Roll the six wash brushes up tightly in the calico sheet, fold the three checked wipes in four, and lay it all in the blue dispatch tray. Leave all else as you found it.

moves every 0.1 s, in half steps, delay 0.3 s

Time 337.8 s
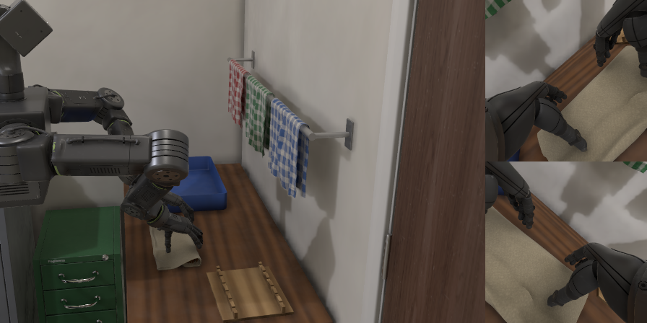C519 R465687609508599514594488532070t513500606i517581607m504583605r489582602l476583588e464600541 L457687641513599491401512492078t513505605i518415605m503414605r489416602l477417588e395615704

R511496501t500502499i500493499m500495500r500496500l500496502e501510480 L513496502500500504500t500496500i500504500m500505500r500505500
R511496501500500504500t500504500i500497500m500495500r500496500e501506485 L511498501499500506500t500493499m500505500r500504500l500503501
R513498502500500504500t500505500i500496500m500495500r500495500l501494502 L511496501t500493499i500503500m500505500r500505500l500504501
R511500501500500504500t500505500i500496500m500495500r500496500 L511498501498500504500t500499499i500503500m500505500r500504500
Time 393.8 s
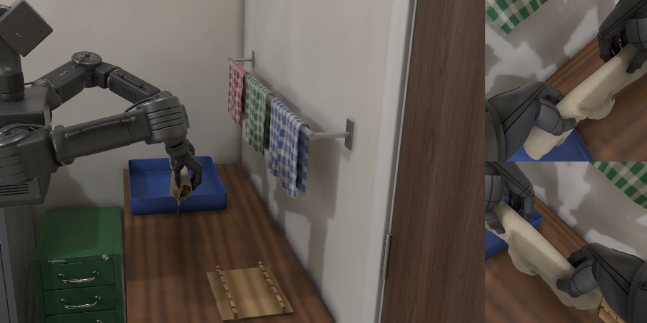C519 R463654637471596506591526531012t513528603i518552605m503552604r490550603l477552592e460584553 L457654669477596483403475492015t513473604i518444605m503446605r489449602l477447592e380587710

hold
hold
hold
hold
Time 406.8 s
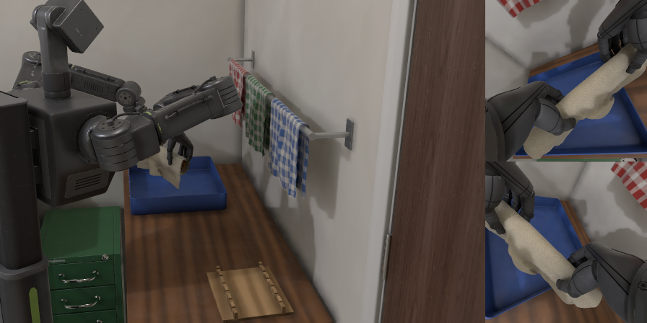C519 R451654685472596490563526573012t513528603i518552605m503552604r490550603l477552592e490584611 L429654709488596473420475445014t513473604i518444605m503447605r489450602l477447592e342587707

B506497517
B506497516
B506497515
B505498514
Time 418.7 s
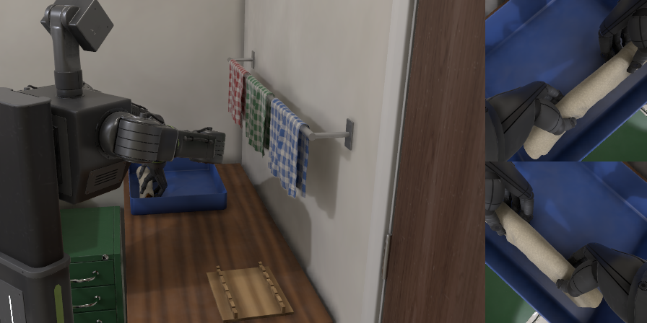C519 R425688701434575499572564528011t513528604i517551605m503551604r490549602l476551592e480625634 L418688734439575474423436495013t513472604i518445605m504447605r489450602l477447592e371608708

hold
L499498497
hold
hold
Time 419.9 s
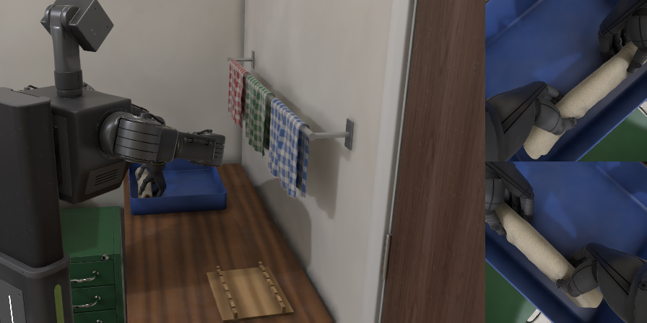C519 R424689701432573498570566528011t513528604i517551605m504551604r490549602l476551592e480626634 L417689733437573474425434496013t513472604i518445605m504447605r489450602l477447592e372609708

R507496499503500484500t500493500i500506500m500504500r500505500l500505500 L507496499503500484500t500507501i500497500m500496501r500496500l500496500
R507496499504500482500t500497500i500503500m500502500r500502500l500502500 L507496499504500482500r500497500l500497500
R509496500504500482500t500497500i500503500m500503500r500503500l500503500 L507496499504500482500t500503500i500497500m500497500r500497500l500497500e483492503
R509496500505500480500t500498500r500503500 L509496500505500480500
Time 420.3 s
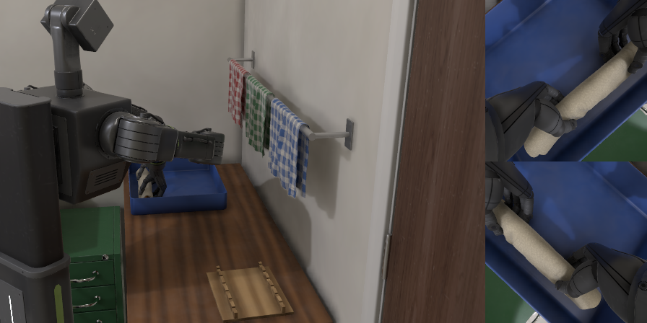C519 R425689701435576498573563528018t513524604i518555606m503555605r489555602l477557592e480625634 L418689733440576475422437496019t513476604i518444605m503445605r489444602l477443592e370609708

R509496500505500480500t500497500i500503500m500503500r500504500l500504500 L509494500505498480500t500502500i500498500m500497500r500497500l500497500
R510496498505500480500i500501500r500502500l500502500 L510496498503498479500t500502500
R508496497504500482500t500496500i500503500m500503500r500503500l500503500 L508496497502500481500t500503500i500498500m500497500r500497500l500497500
R509496500504500482500t500498500i500502500r500502500 L508496497504500482500
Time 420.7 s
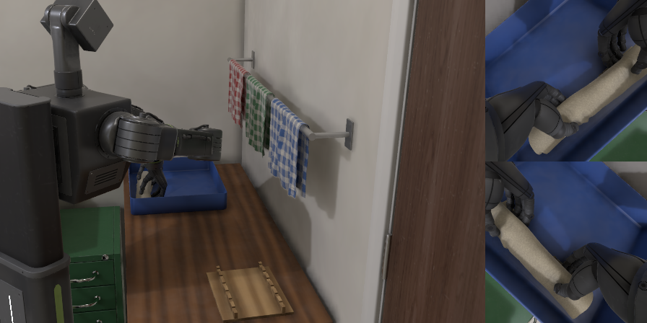C519 R427689702443582500579554529027t513520604i518559606m503559605r489559602l477561592e478623636 L420689734448582477416446494028t513481604i518440605m503441605r489441602l477439592e366607709

R509496500504500482500t500496500i500504500m500504500r500503500l500504500 L507496499504500482500t500504500i500497500m500497500r500497500l500497500
R511496501504500482500t500498500i500502500m500502500l500502500 L509496500504500482500t500502500
R510496498503500484500t500496500i500503500m500504500r500504500l500503500 L509496500503500484500t500504500i500497500m500497500r500496500l500496500
R509496500503500484500t500498500m500502500r500502500 L509494500503500484500t500502500r500498500l500498500
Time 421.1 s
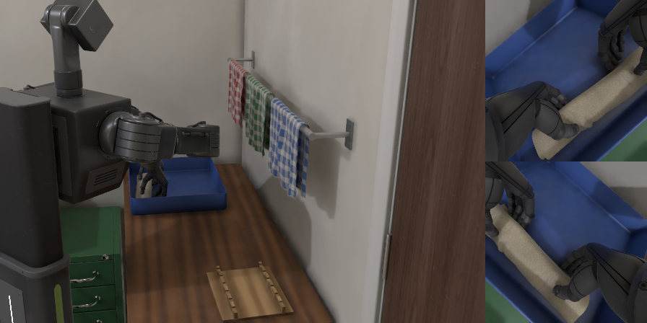C519 R428689702452588502584545531033t513517604i518562606m503562605r489563602l477564592e477621637 L422689734457588478411455493033t512483604i518438605m503438605r489437602l477436592e362607709

R510496498503500484500t500496500i500504500m500504500r500504500l500504500 L510494498503500484500t500504500i500496500m500496500r500496500l500497500
R509496500503500484500t500498500i500502500m500502500r500502500l500502500 L510494498503500484500t500502500i500498500m500498500r500498500
R509496500503500484500t500496500i500504500m500504500r500504500l500503500 L509496500503500484500t500504500i500496500m500496500r500496500l500496500
R509496500503500484500t500498500i500502500m500502500r500502500 L512496499503500484500t500502500i500498500m500498500r500498500l500498500
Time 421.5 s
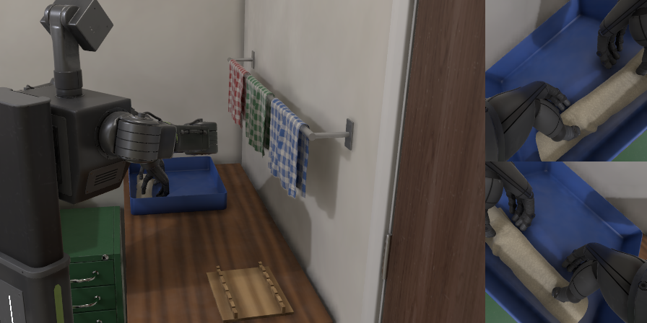C519 R430688702461592504588536532040t512513604i518565606m503566605r489566602l477568592e475620638 L423688735466592480407464492040t512487604i518435605m503435605r489434602l477432592e359608709

R510496498504500487500t500496500i500504500m500503500r500504500l500504500 L509496500502500486500t500504500i500496500m500496500r500496500l500497500
R510496498504500487500l500502500 L507496499504500487500
R508498497503502490500m500502500r500502500l500501500e489486508 L505496498
L505498498503500493500
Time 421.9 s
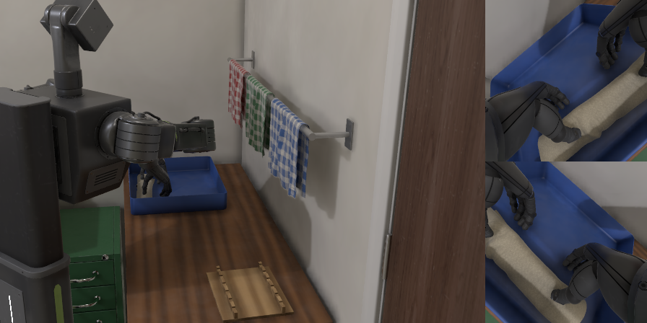C519 R432688703470595505591527532048t512509604i518569606m503569605r489570602l477571592e474619639 L425688735475595482404473492047t512490604i518431605m503431605r489430602l477428592e356609709

R503498499500500496500
hold
hold
hold
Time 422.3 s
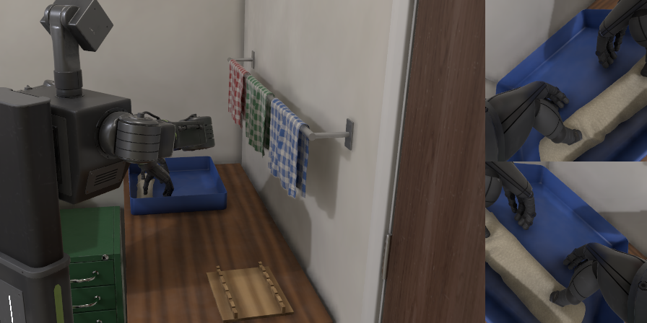C519 R434688703476597507592521532053t512507604i518572606m503572605r489572602l477574592e472617640 L426688735480597484403479491052t512493604i518428605m503428605r489428602l477426592e354610709

hold
R501496498 L500494496
R501490498502500501500 L500490496
R502482496 L502482496
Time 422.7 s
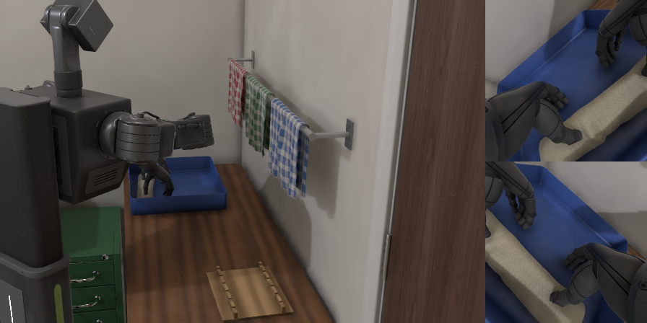C519 R434688703477597507593520532053t512507604i518572606m503572605r489572602l477574592e472616640 L427688735481597484402480491052t512493604i518428605m503428605r489428602l477426592e353610709

R504474497e505478503 L503474499
R504464497e505468504 L504464497497500501500
R505456498e507460503 L504454497
R504444495e511452501 L504444495
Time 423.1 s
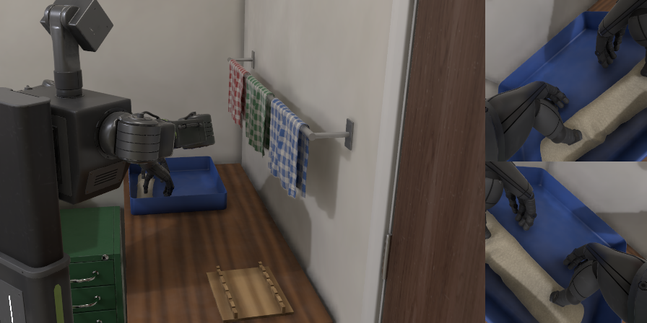C519 R434686703476597507592520532053t512507604i518572606m503572605r489572602l477574592e472616640 L427686735481597484402480491052t512493604i518428605m503428605r489428602l477426592e353609709

R505436494499500502500e511440501 L505434494
R505426494e512432499 L506428492
R507422495 L506422492
R505420494e506432496 L506420492
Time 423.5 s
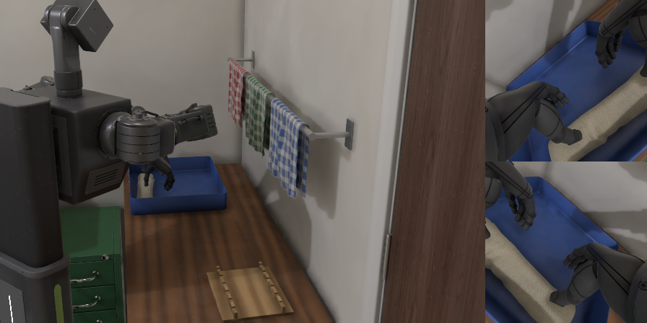C519 R434679703476597508592520532053t512507604i518572606m503572605r489572602l477574592e474610641 L427679735481597483403479492052t512493604i518428605m503428605r489428602l477426592e352606709

R506420492e505428494 L506420492
R506426492e504430491 L506424492
R503434493e502444492 L503432493
R503448495e499456493 L503448495
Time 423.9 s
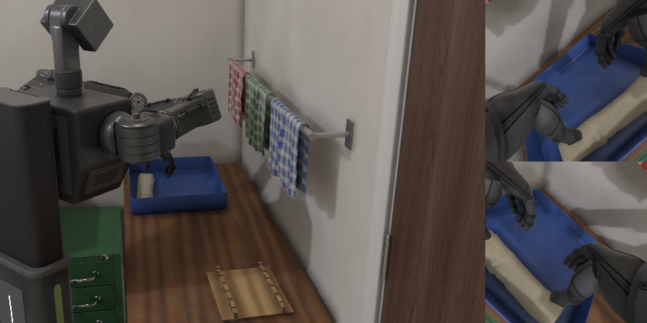C519 R435667703476597507592521532053t512507604i518572606m503572605r489572602l477574592e476599640 L428667734481597483403479492052t512493604i518428605m503428605r489427602l477426592e350601709

R503464495 L502464496
R502480496 L502480496
L502490496
hold
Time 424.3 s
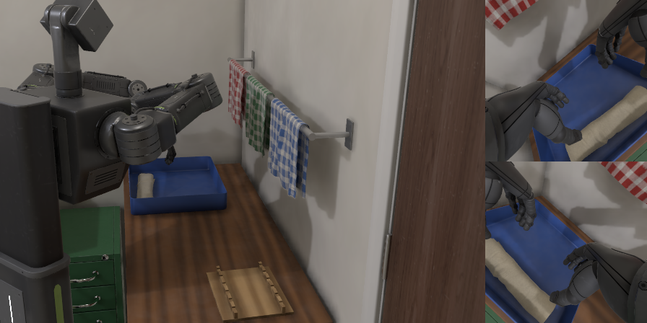C519 R436656702476597507592521532053t512507604i518572606m503572605r489572602l477574592e476588639 L429656734481597483403479491052t512493604i518428605m503428605r489427602l477426592e349596708

hold
hold
B499501496
B494503486
B488507470
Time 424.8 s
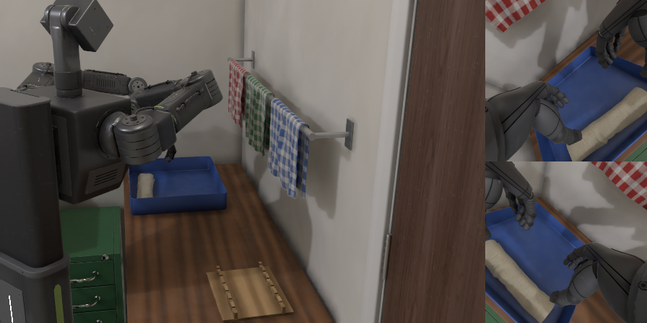C519 R436655702476597507592521532053t512507604i518572606m503572605r489572602l477574592e476586639 L429655734481597483403479492052t512493604i518428605m503428605r489427602l477426592e349595708

B481511455
B476514443
B473516434
B471518428
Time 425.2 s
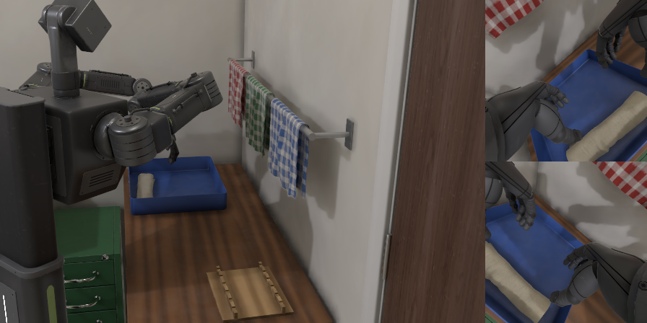C519 R440655698476597508594521527053t512507604i518572606m503572605r489572602l477574592e476586634 L435655730480597484402479497052t512493604i518428605m503428605r489427602l477426592e352595709

B471519427
B472518430
B474516436
B478513446
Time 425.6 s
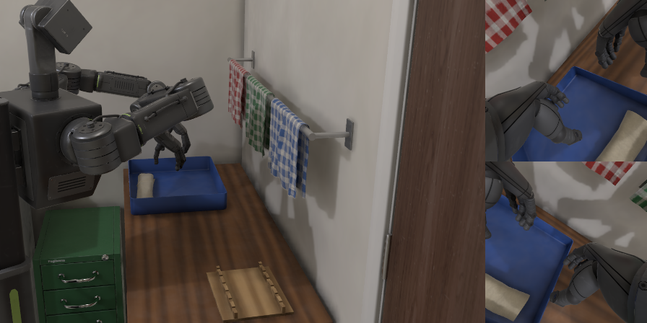C519 R447655681478597513597521508053t512507604i518572606m503572605r489572602l477574592e471586613 L449655714477597488404479516052t512493604i518428605m503428605r489427602l477426592e363595710

B483509459
B490506474
hold
hold
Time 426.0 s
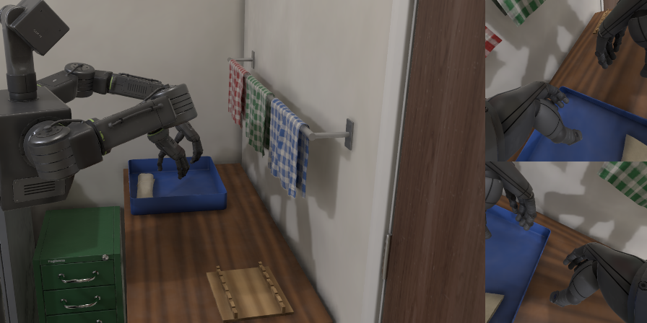C519 R451655666481597517597521491053t512507604i518572606m503572605r489572602l477574592e463586594 L458655698476597492408479533052t512493604i518428605m503428605r489427602l477426592e375595709

hold
hold
hold
R500492500501498498500 L497492501501498498500
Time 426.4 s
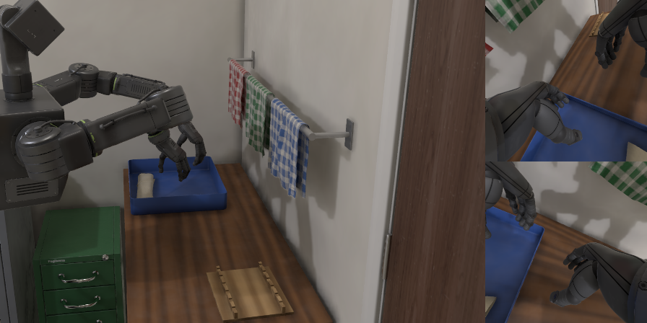C519 R453655664481597517597521488053t512507604i518572606m503572605r489572602l477574592e460587589 L460655695475597493409479536052t512493604i518428605m503428605r489427602l477426592e378595708

R506488505503498495500t500501500r500499500 L501488507500496496500t501500500i500501500m500501500r500501500
R514476513503496488500i500499500m500499500 L504476520499492488500
R519464520506492483500l500499500 L505464531500488482500t500499500i499500500m501500500l500501500
R525452527506490478500t500505500i500498500 L507450541500484478500t500499500i500501500m500501500l499499499
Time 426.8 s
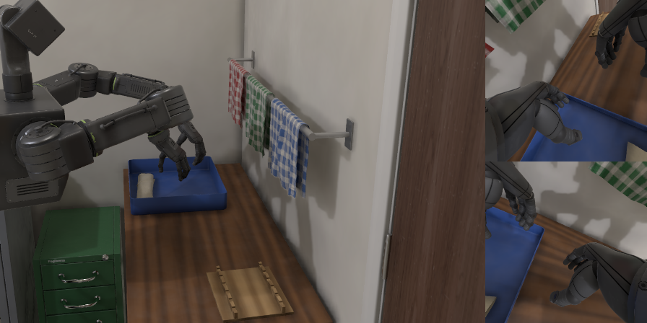C519 R452654664482597517597520488053t512507604i518572606m503572605r489572602l477574592e460586589 L460655695476597493409480535052t512493604i518428605m503428605r489428602l477426592e377595708

R529444532508488475500t500501500i500499500m500499500r500499500 L508442548500480473500r500501500l500501500
R533440534509486473500 L511440552500478473500t500494500i500503500m500502500
R535438534511486472500t500499500l500499500 L510438554500478471500t500499500i501500500m500501500
R535438534511486472500e490488506 L510438554500478471500i500501500l500501500
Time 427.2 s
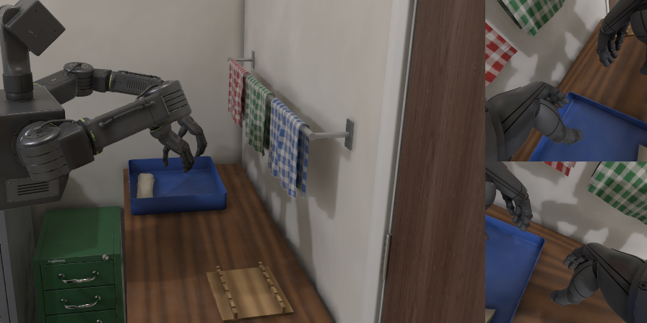C519 R456649668490598519599512493049t512509604i518571606m503571605r489571602l477573592e459584590 L462649701486599491405489529051t513492604i517429605m504429605r489428602l477426592e373594709

R534438536510486469500r500499500e492496507 L510438554499478471500t500501500r500501500
R534440536510486469500i500499500m500499500e494502508 L509438555499478471500
R534440536509486471500t500501500r500499500e494502508 L510438554499478471500t500499500r500501500l500501500
R535440534511488472500t500505500i500498500m500499500e495502506 L509440555499478471500m500501500
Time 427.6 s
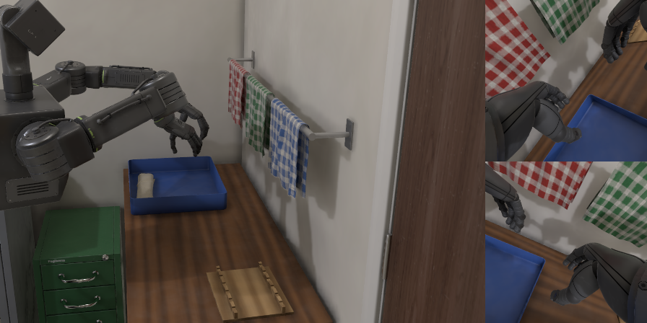C519 R462639674503597524600496501049t512509604i518570606m503570605r489571602l477572592e456580591 L464639710503599490402504517048t513491604i518430605m503430605r489429602l477428592e367594711

R535440534511488472500t500501500m500499500r500499500l500499500e497508505 L510440554500478471500r500501500
R535440534511486472500t500504500i500498500m500498500e499512506 L510438554500478471500i500501500m500501500
R535440534509486471500t500499500i500499500m500499500r500499500e501518507 L511438552500478471500r500501500l500501500
R535440534510486469500e497514510 L511438552499478471500m500501500
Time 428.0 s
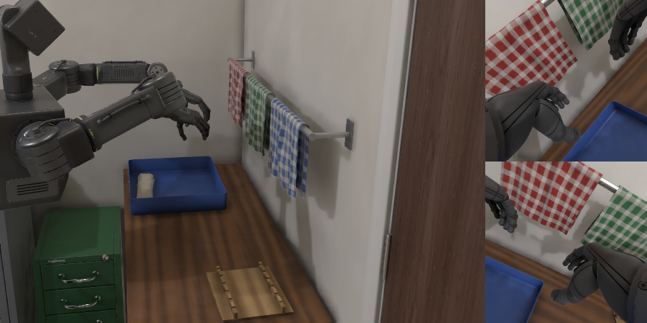C519 R468629681517594530598480508046t512511605i518569606m503569605r489570602l477572592e456579592 L467629720520597490402521505047t513490604i518431605m503431605r489430602l477429592e363593711

R535440534510488469500t500499500m500499500r500499500l500499500e496514509 L509440551499478471500t500499500r500501500
R531444533510488474500e497514507 L508444548500480471500t500494500i500503500m500502500
R529450527509490478500e498520508 L507450541501482476500t500499500i500501500m500501500
R522462519507492481500e499516506 L507462532501486480500
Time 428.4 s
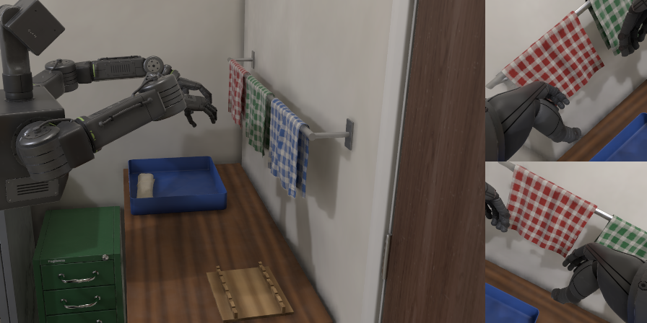C519 R475619687529588536592464514045t512511605i518568606m503568605r489569602l477571592e455581593 L469619729537593494407536492046t513490604i518431605m503431605r489431602l477430592e360593712

R514474511504494487500 L504474520500490487500
R506486505503496493500 L502484510
R502492501 Lt500501500
hold
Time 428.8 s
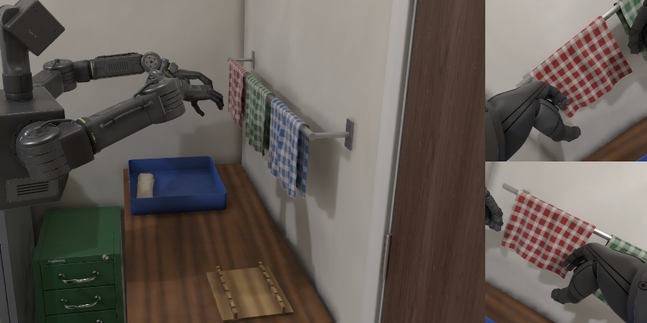C519 R480612692538583542586452517044t512511605i518568606m503567605r489568602l477570592e455583594 L471612736549587498414548484043t513488604i518433605m503433605r489431602l477430592e359593712

hold
hold
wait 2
R499494497502500496500 L500494496501500498500
R502490496502500492500 L502490496501500494500
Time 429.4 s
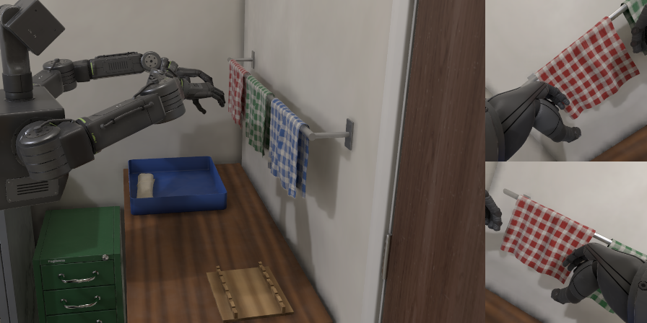C519 R480610693539582543585450518044t512511605i518568606m503567605r489568602l477570592e455583594 L471610737551586498415550482044t512489604i518433605m503433605r489431602l477430592e359592712

R505480498502500486500e498508504 L506480496504500487500
R510472498504500482500e501512503 L512470499505500480500
R515462501505500476500e498508504 L515462501506500474500
R520456501508500470500e500512504 L517456502506500469500
R520452501508500466500e500514504 L520452501507500468500
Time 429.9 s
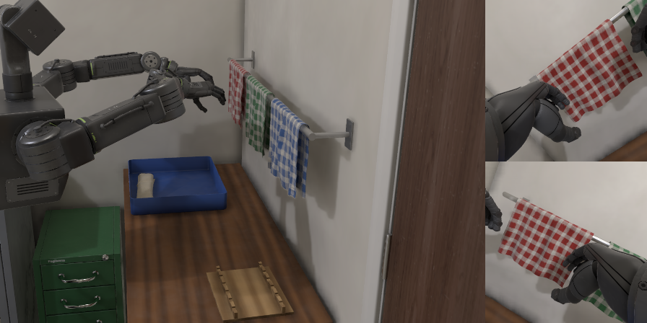C519 R481609693543579544582446518044t512511605i518568606m503567605r489568602l477570592e455583594 L472609738555584499417554483044t512489604i518433605m503433605r489431602l477430592e358593712

R520452501508500466500e501516503 L520450501508500466500
R520452501508500466500e501518503 L521452499508500466500
R522454500508500466500e503522504 L521452499506500465500
R522454500508500466500e502524505 L521454499506500465500
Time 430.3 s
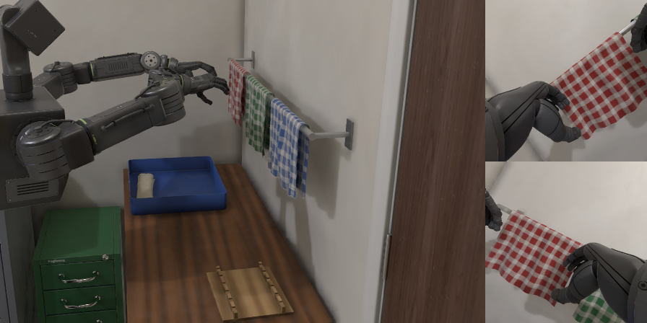C519 R485601694555570546572433516044t512511605i518568606m503567605r489568602l477570592e456585594 L475602738567574502427567485044t512489604i518433605m503433605r489431602l477430592e359595712

R521458499508500469500e501516503 L520458501507500468500
R520464501508500470500e499520506 L520464501506498469500
R520470501508500470500e499524506 L520468501507498472500
R520476501507500472500e498526508 L521474499507500472500
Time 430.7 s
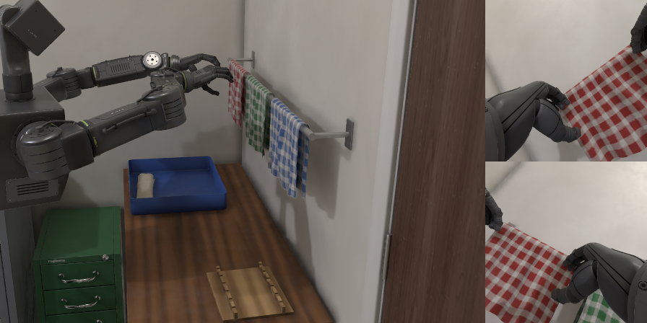C519 R489593695567556549558420513044t512511605i518568606m503567605r489568602l477570592e456588594 L480593739580559504442580488044t512489604i518433605m503433605r489432602l477430592e361599712

R520482501506500474500e497526510 L520480501506500474500
R520484501507500477500e497522507 L518484500505500476500
R515486501505500480500e496522509 L514488502503498479500
R512490499503500484500e496520509 L511490501503500484500
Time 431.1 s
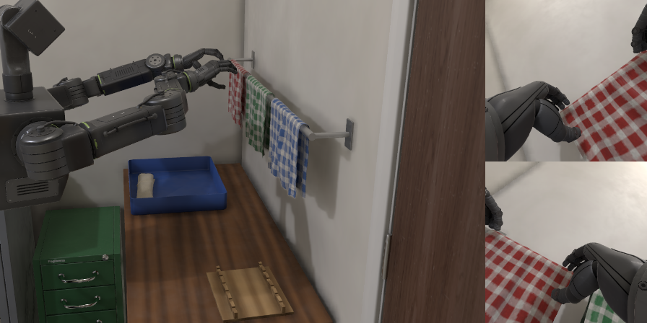C519 R492588695575543551545411510044t512511605i518568606m503567605r489568602l477570592e457591594 L483588740589546506455589491044t512489604i518433605m503433605r489432602l477430592e366607711

R506492496503500490500e497516505 L507492499501500489500
R504496495e497514505 L504494497501500494500
Re497508505
R499496497501500498500
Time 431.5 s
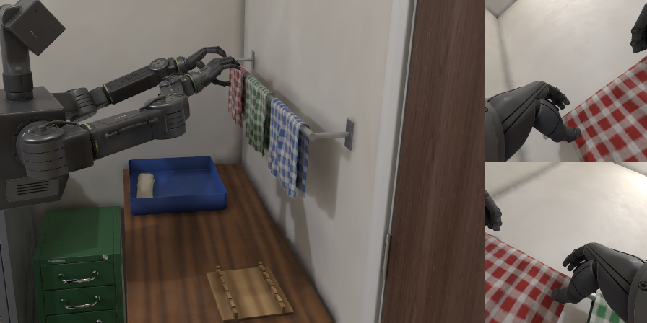C519 R495586696579534551535407507044t512511605i518568606m503567605r489568602l477570592e456594595 L486586741593536507465593493044t512489604i518433605m503433605r489432602l477430592e373615708

hold
hold
hold
hold
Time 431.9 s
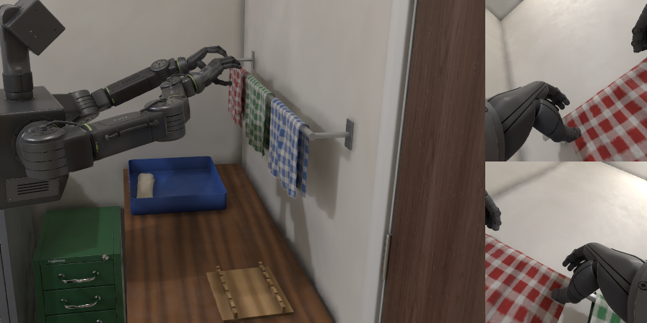C519 R496586696580532552533406507044t512511605i518568606m503567605r489568602l477570592e457595595 L487586741594534507467594493044t512489604i518433605m503433605r489432602l477430592e374617707

hold
R499498493 L498494495
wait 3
L498498495
hold
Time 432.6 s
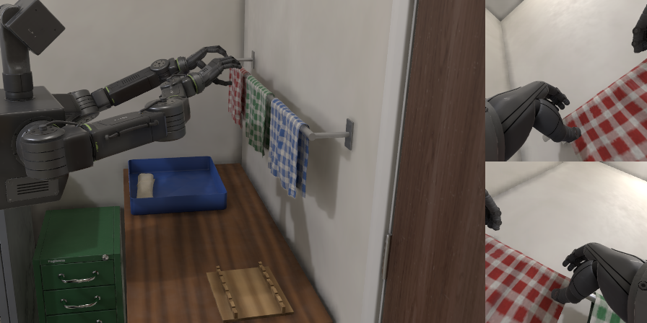C519 R496586696580532551533406507044t512511605i518568606m503567605r489568602l477570592e457595595 L487585741594534507467594493044t512489604i518433605m503433605r489432602l477430592e374617707

hold
R502498496 L502498496
R504498497r500499500l499499500 L504498497t500499500i500501500r500501500l499501500
R512498499t500505500i500497500m500498500 L512498499m500501500
R516500499t500502500i500498500r500498500l500499500 L516500499r500502500l500501500
R522500500t500504500i500498500l500499500 L521500501t500495500i500503500m500502500l500501500
R523500502t500501500i500498500m500498500r500497500l500498500 L524500501t500498500i500502500m500502500r500502500
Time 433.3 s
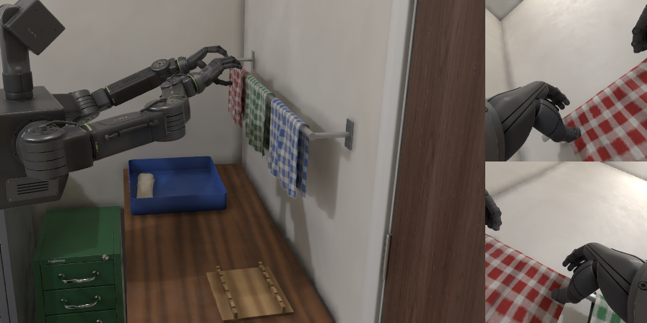C519 R496586696580532552533406507044t512511605i518568606m503567605r489568602l477569592e457595595 L487586741594534507467594493043t512489604i518433605m503433605r489432602l477431592e375617707

R523500502t500504500i500497500l500498500 L523498502t500497500i500502500r500502500l500502500
R521498501t500501500m500498500r500498500 L521500499t501492499i500504499m500503499r500503500l500504500
R518498500t500504499i500497499r500498500l500498500 L518498500t500499500i500501500m500501500l500503500
R514498498t500499500i500499500m500499500 L514500498t500496500i500503500m500502500
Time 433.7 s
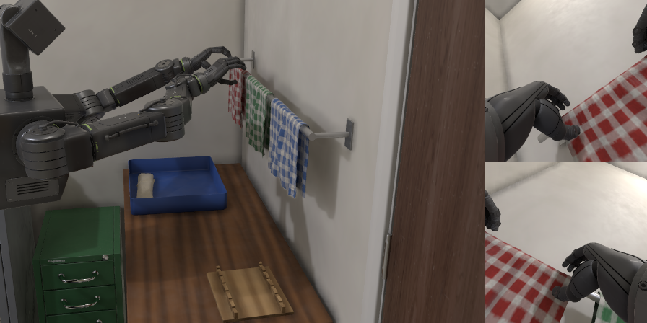C519 R500586697580532552533406507038t513515605i518565606m503565605r490565602l477567592e456596596 L491586742594534507467594493038t513486604i518435605m504435605r489434603l477432592e379617706

R510500498t500499500 L509498500t499503500i500500501
L505498498t500502500
Li500499500
R500498496
